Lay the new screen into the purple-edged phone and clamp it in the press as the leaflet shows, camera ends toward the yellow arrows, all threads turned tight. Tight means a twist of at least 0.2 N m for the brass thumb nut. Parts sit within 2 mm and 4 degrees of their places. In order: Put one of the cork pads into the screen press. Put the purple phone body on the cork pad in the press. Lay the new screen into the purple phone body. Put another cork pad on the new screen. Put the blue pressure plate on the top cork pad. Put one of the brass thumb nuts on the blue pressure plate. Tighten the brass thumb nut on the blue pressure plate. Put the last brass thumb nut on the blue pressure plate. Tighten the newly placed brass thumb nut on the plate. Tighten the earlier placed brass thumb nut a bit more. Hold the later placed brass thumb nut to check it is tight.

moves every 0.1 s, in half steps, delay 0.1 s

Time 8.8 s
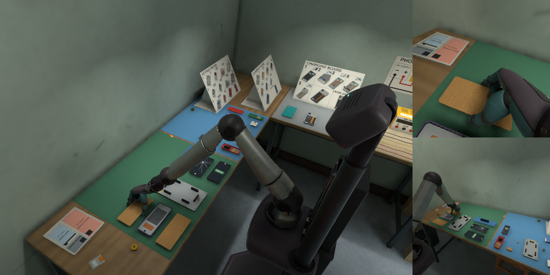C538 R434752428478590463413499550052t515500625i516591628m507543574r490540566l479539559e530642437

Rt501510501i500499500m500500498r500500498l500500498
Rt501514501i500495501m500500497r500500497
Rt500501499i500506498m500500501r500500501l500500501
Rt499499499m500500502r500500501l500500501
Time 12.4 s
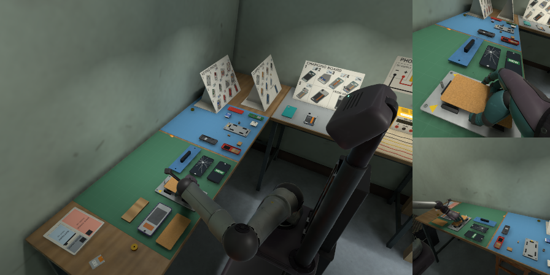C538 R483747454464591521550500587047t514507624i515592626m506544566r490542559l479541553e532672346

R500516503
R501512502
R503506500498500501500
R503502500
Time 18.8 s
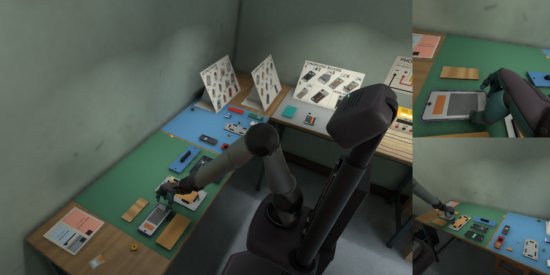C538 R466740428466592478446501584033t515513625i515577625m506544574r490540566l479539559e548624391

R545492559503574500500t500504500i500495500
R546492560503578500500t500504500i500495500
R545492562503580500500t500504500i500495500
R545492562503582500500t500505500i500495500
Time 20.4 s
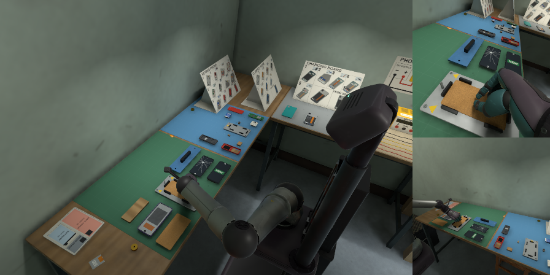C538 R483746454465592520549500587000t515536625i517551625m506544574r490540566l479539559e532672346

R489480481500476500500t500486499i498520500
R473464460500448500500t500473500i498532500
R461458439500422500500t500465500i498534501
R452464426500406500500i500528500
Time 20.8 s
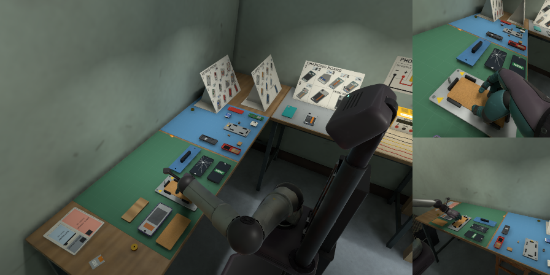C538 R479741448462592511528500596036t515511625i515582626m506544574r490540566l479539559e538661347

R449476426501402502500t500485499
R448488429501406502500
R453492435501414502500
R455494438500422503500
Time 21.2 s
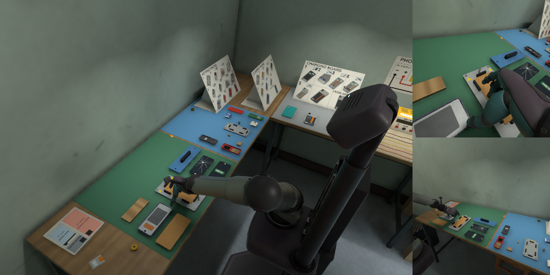C538 R471740436462592490475500597059t515497624i515597626m506544574r490540566l479539559e546635367

R458492442500426503500
R457492444500428503500e516444671
R457492444500428503500e509466662
R457496444498430504500e502484652
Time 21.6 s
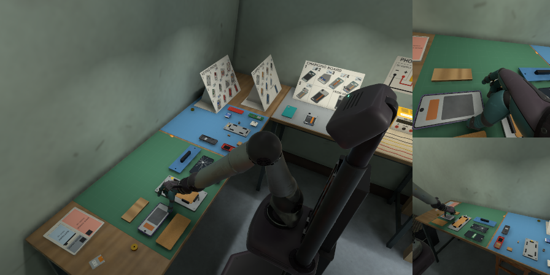C538 R464739426469592476438500579059t515496624i515597626m506544574r490540566l479539559e549624395

R461504447498434504500
R466514453497442502500
R475516466498456501500
hold
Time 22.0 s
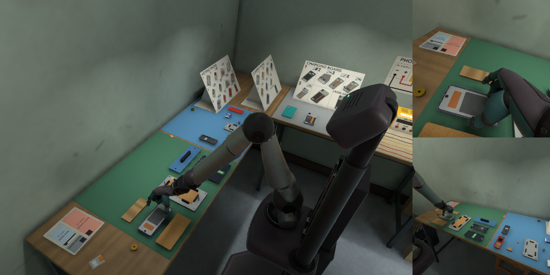C538 R458741417478592467415499553059t515496624i515597626m506544574r490540566l479539559e547624416

hold
hold
hold
hold
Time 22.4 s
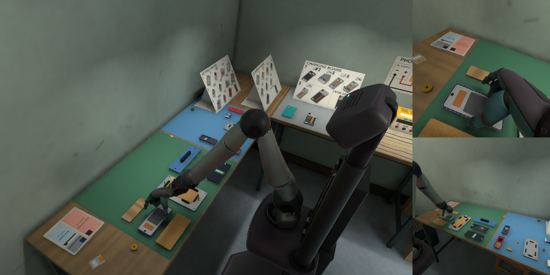C538 R458742416479592466413499549059t515496624i515597626m506544574r490540566l479539559e546625419

hold
R503502500
R503522500498500501500
R504542499
R504552499
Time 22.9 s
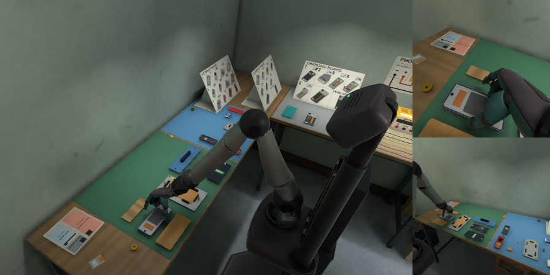C538 R458743416479591465413499549059t515496624i515597626m506544574r490540566l479539559e544626420

R504548499
R503530500
hold
hold
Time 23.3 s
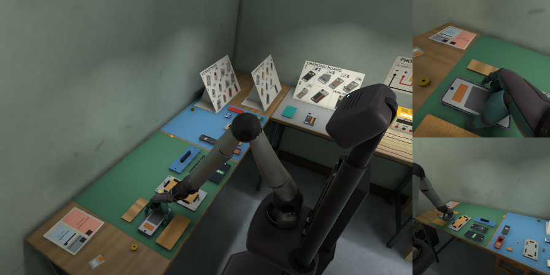C538 R458751416479591465413499549059t515496624i515597626m506544574r490540566l479539559e539630419

R503500500
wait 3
Rt500506500i500497499
hold
Rt500505500i500496500
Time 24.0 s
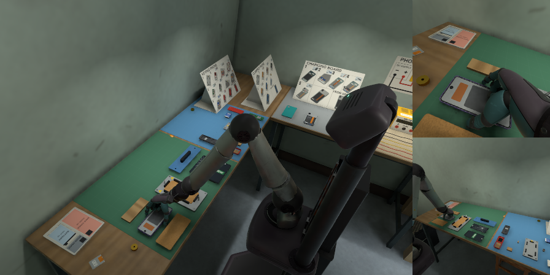C538 R458751416479591465413499549054t515500624i515594625m506544574r490540566l479539559e539630419

Rt500505500i500494500
Rt500505500i500494500
Rt500505500i500495500
Ri500497500r500500499
Rt500508501i500492501m500500498r500500498l500500498
Rt500513500i500488500m500500497r500500497
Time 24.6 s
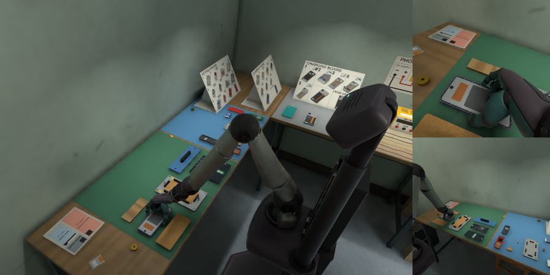C538 R458751416479591465413499549047t515504624i515590625m506544574r490540565l479539559e539630419

Rm500500497r500500497l501500497
Ri501488500m500500497r500500497
Rm500500497r500500497l501501498
Rm500500497r500500497l500500498
hold
Rm500500497r500500497l500500498
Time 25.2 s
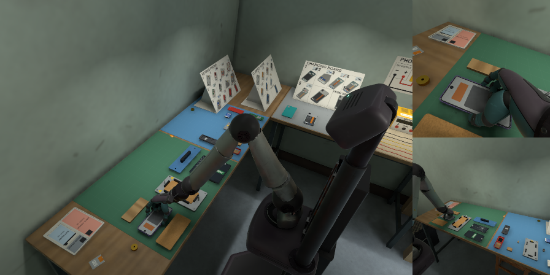C538 R458751416479591465413499549047t515505624i515589625m506544568r490540560l479540554e539630419

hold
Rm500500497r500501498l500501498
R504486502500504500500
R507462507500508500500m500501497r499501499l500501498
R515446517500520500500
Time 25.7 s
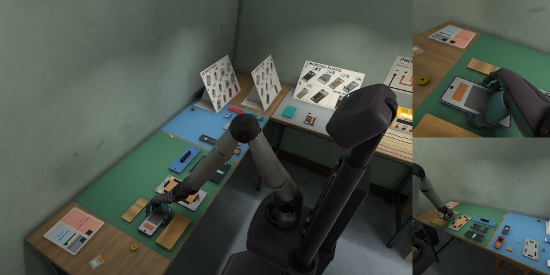C538 R458750416479591465414499550047t515505624i515589625m506544564r491541558l479541552e540628418

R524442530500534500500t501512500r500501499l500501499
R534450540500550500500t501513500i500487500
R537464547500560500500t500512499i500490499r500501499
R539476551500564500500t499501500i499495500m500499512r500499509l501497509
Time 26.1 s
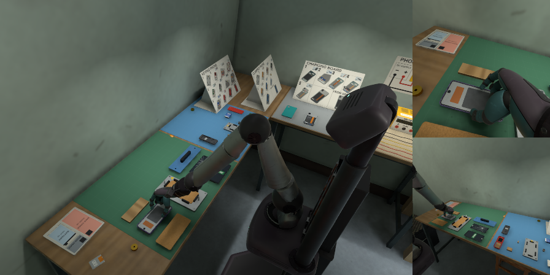C538 R461742421473591470425499566029t516517624i516577625m506545563r490542557l478542551e547624404

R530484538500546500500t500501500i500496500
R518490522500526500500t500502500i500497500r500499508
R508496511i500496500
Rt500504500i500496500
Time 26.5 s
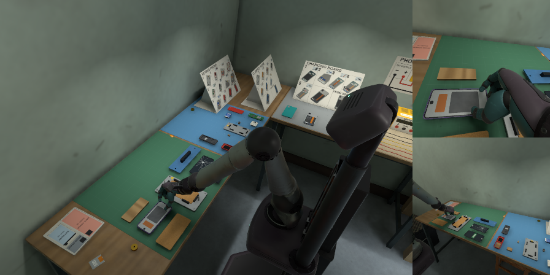C538 R465739427466591477443500582021t515522624i515570625m506544574r490540566l479539560e549624392

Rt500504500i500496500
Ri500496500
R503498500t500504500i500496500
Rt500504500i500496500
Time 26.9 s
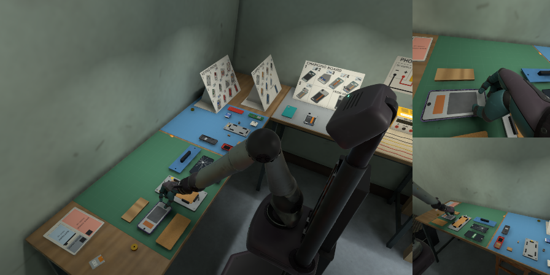C538 R465740427466591477444500583014t515526624i515566625m506544574r490540566l479539560e548624392

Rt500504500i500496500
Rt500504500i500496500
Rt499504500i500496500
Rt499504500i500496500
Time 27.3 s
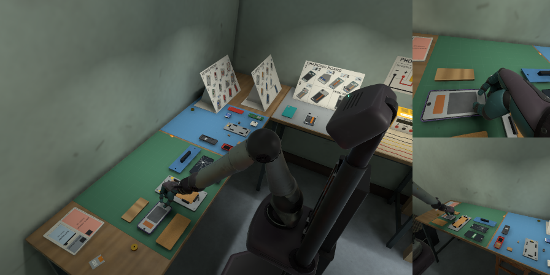C538 R465740427466591477444500583007t515531624i516561625m506544574r490540566l479539560e548624392

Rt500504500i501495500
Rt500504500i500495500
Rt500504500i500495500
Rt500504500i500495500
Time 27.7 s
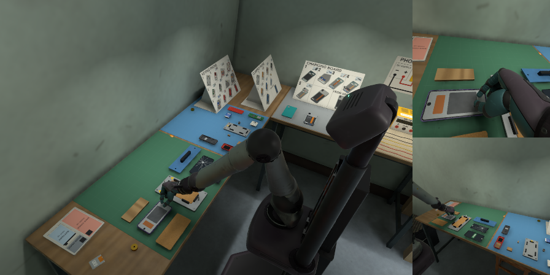C538 R465740427466591477444500583000t515536624i516555626m506544574r490540566l479539560e548624392

R502498499500498500500t500496500i500501500
R490496490500482500500t500483500i498522500
R476492478500464500500t500471500i499529500
R466494470501450502500t500465500i499534499
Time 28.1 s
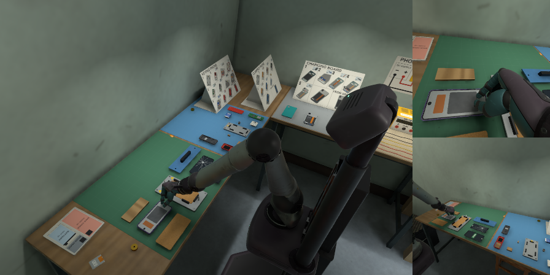C538 R465740426468592476440500580012t515527625i515564627m506544575r490540566l479539560e548623397

R463496465500444503500i500526499
R465506466500448503500i500515499
R472512471500458503500
R482512481500472503500
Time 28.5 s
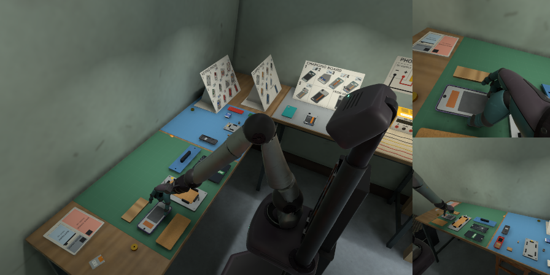C538 R459740421476592468419499559057t515497624i515596626m506544575r490540566l479539560e547624416

R492508489
hold
hold
hold
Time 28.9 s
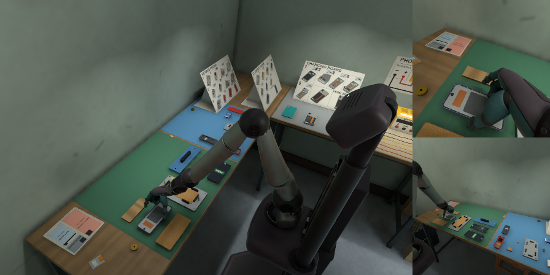C538 R457742418478591466414499552059t515497624i515596626m506544575r490540566l479539560e546625420

R504522502
R504544502498498501500
R504556502
R504550502
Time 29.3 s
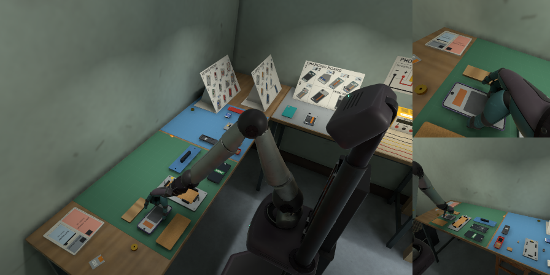C538 R457746418478591465414499551059t515497624i515596626m506544575r490540566l479539560e542628422

R504530502500500500500
R503514500
hold
hold
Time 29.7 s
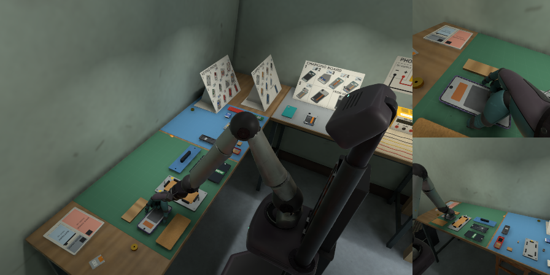C538 R457751419478591465414499551059t515497624i515596626m506544575r490540566l479539560e539630422

hold
Rt500505500i500496500
hold
Rt500505500
Rt500505500i500497500
Rt500505500i500497500
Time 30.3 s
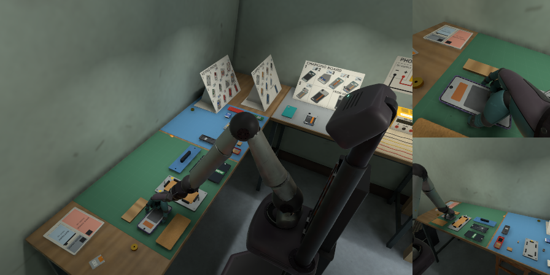C538 R457751419478591465414499551049t515503624i515591626m506544575r490540566l479539560e539630422

Rt500501500i500497500
Rt500501500i500499500
Rt500507500i500495500m500500498r500500499l500501499
Rt501512500i501490500m500500497r500500497l500500497
Rt501514500i501488500m500500497l501500497
R503498500t501515500i501486500m500500497r500500497l501500497
Rm500500497r500500497l501501497
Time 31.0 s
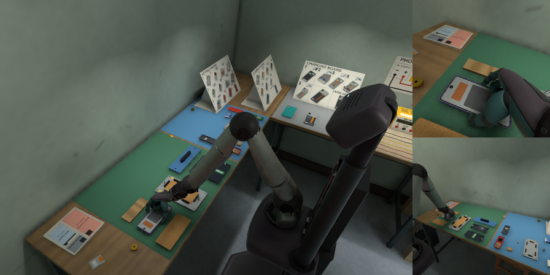C538 R457751419478591465414499551046t515505624i515589625m506544571r490540563l479539557e539630422

Rm500500497r500500497
Rm500500497r500500497l500500498
Rm500500497r500500497l500500498
hold
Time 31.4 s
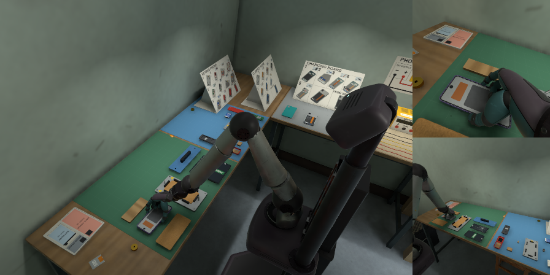C538 R457751419478591465414499551046t515506624i515589625m506544568r491540560l479540554e539630422

R503494500m500500497r499501498l500501498
R506474505500506500500
R510452510500514500500
R521442522500528500500m500501498r500501499l500501499
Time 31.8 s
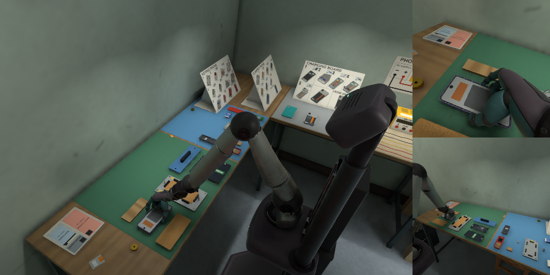C538 R458748419477591466415499553046t515506624i515589625m506544564r490541558l479541552e541628420

R532444534500542500500
R538458542500554500500
R540468545500560500500r500501499
R542480548500564500500
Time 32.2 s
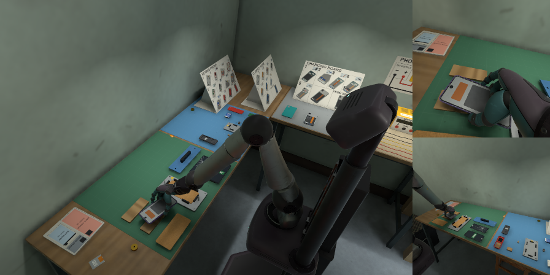C538 R463741425470591473433500574047t515506624i515589625m506545563r490542557l478541551e547624404

R543486553500568500500
R544490554500570500500
R542490554501572502500
R544492554503574500500
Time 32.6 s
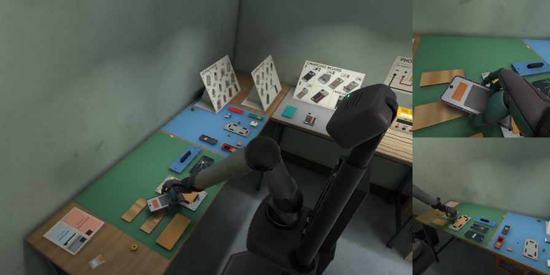C538 R469741435462591485466501594047t515506624i515589625m506545563r490542556l478541551e546629378

R545492556504578502500
R545492559504580502500
R545492559504582502500
R545498559503580500500
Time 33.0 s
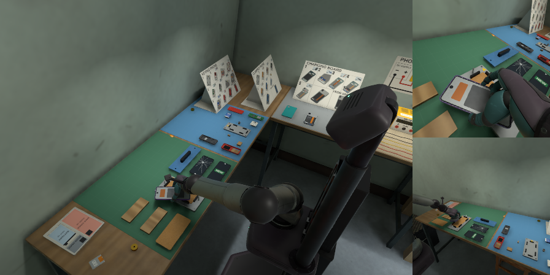C538 R476740443459591502504500600047t515506624i515589625m506545563r490542556l478541551e543646356

R542508554503574500500
R534520544502560499500
R526532533502542499500
R517532520500526500500
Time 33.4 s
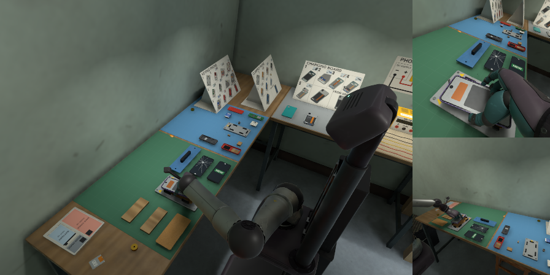C538 R482743453464591519544499590047t515506624i515589625m506545563r490542556l478541551e534672344

R510522510
hold
hold
hold
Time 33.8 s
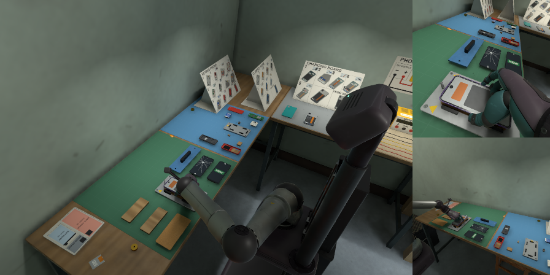C538 R483746454465591521549499587047t515506624i515589625m506545563r490542556l478541551e532676344

hold
R503502500
R503506500
R503516500
R503520500
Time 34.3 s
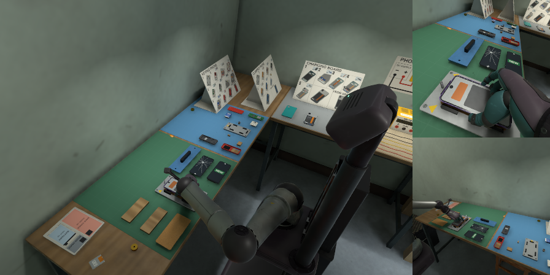C538 R483747454465591521549499587047t515506624i515589625m506545563r490542556l478541551e532676344

R503516500
R503508500
hold
hold
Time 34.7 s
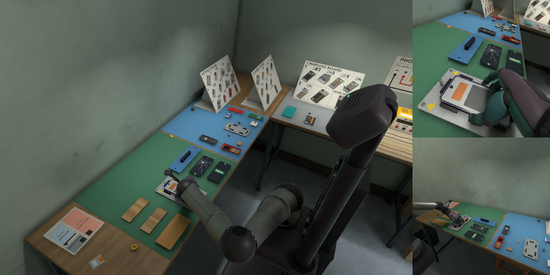C538 R483749454465591521549499587047t515506624i515589625m506545563r490542556l478541551e532677344

hold
Rt501511500i500489500r500501500
Rt500504500i500496500
Rt500499500i500501500r500499500
Rt500497500i500503500r500499500
Rt500495500i500505500
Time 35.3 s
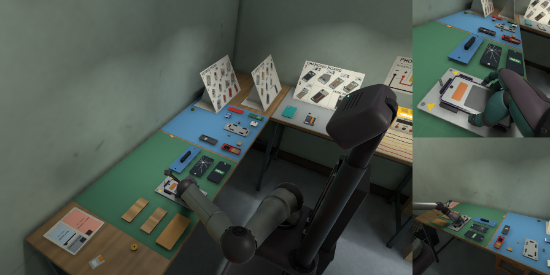C538 R483749454465591521549499587050t515504624i515592625m506545563r490542556l478541551e532677344

Rt500494500i500505500m500499505r500500503l500500503
Rt500496500i500502500m500499506r500499504l500499503
Rm500500506r500499507l501498506
Rm500500506l500498504
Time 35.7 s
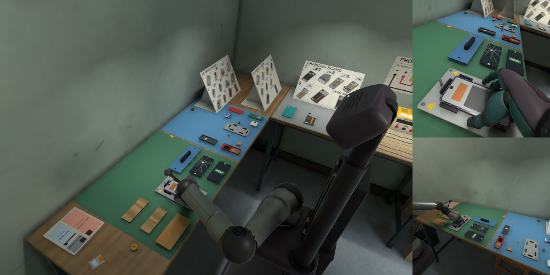C538 R483749454465591521549499587057t515498624i515596625m506544568r490541561l479540555e532677344

Rm500499505r500500504l500500503
R504494502500498500500m500499504l500500502
R513474511499490496500r500500502
R528450522496476488500
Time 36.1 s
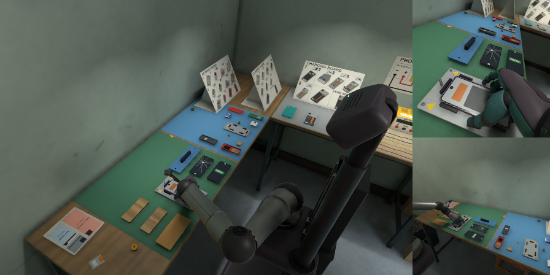C538 R484748454465591520548499588056t515498624i515595625m506543574r490541565l478539558e532676345

R548440539492456479500l500500501
R567444555491438467500
R584460568492422459500
R593474574496412454500
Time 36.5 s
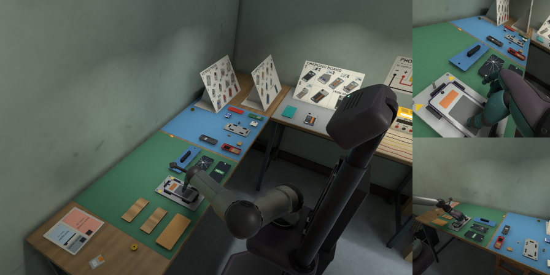C538 R493740462476597507519498598056t515498624i515595625m506543574r490541566l478539559e535651359

R597486576502406452500
R597492576509404451500
R596498571516406454500
R593500566520408456500
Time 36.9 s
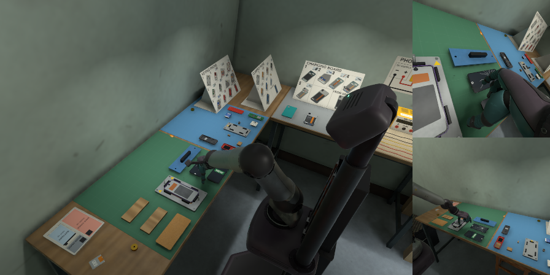C538 R510739474502600504466497594056t515498624i515595625m506543574r490541566l478539559e546626389

R590502563523414461500
R588504560527418466500e582460621
R579512554527426473500e561478601
R568524542525436480500e531494584
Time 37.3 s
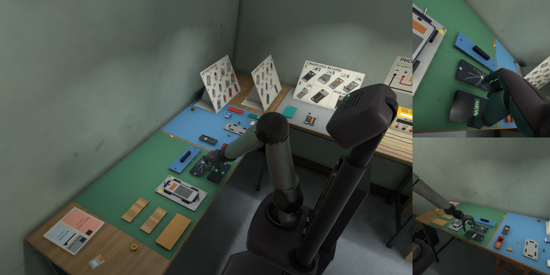C538 R525739485518596523426498567056t515498624i515595625m506543574r490541566l478539559e559618410

R547526528517454485500e509502560
R527518513e501504536
R511508505
hold
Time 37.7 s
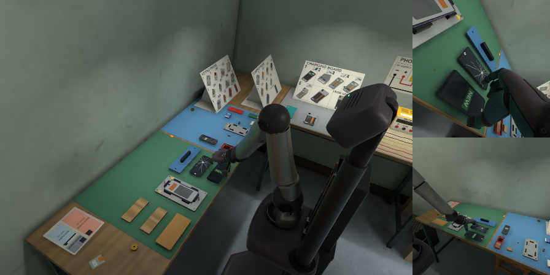C538 R531743489518593533414498551056t515498624i515595625m506543574r490541566l478539559e560618418

hold
hold
R501524502502500499500
R501546504
R499558506
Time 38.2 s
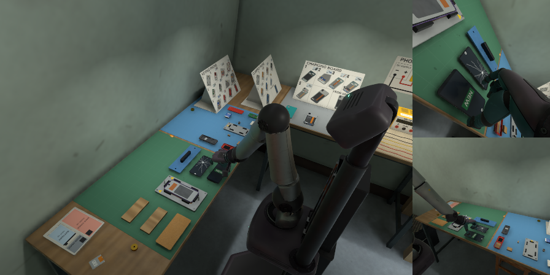C538 R531745489518592534414498551056t515498624i515595625m506543574r490541566l478539559e556620419

R501550504501498502500
R501532502
hold
hold
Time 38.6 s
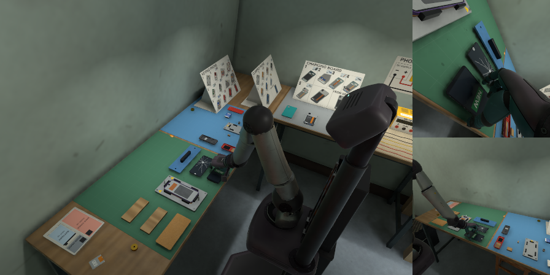C538 R530752490518592534413498550056t515498624i515595625m506543574r490541566l478539559e548625424

hold
R502500499
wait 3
R502500499
hold
hold
Rt500505500i500495500
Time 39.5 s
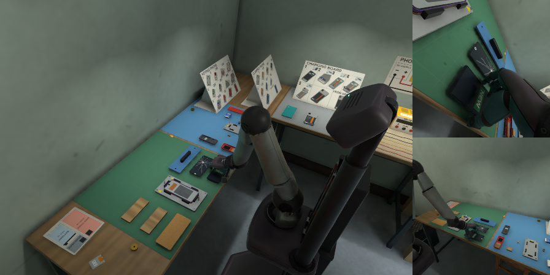C538 R530753490517592534413498550056t515498624i515595625m506543574r490541566l478539559e548625424

hold
Ri500495500
Rt500499500i500495500
Rt500499500i500495500
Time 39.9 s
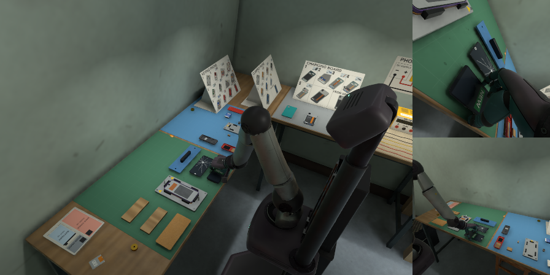C538 R530753490517592534413498550050t515502624i515590625m506543574r490541566l478539559e548625424

Ri500495500
Ri500495500
Ri500495500
Rt500504500i500497500
Rt500506500m500500497r500500498l501500498
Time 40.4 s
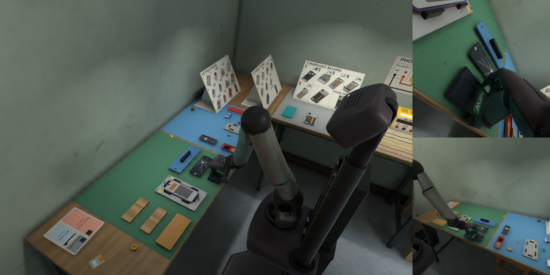C538 R530753490517592534413498550048t515500624i515583625m506543574r490541566l478539559e548625424

R500486497500498500500t500507500i500497500r500500497
R495464494500494500500i501495500m500500497l501500497
R484446485500482500500m500500497r500500497
R468442473500468500500l500501498
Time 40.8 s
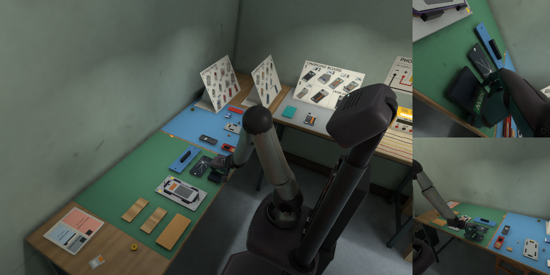C538 R530750489517592535412498548046t515503624i515584625m506543571r490540563l479539557e553622421

R455448461500452500500
R440460452500438500500
R430472444500428500500
R425486441500424500500
